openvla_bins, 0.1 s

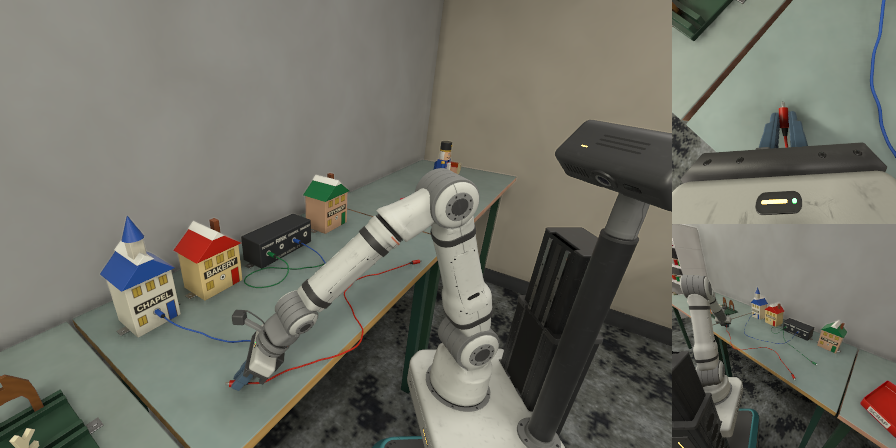R -213 343 770, -60 74 30, -6 -41 91, 13. Base. Camera 673, 2 -91 -42

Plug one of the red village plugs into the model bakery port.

127 116 141 128 135 131 0 128 128 128
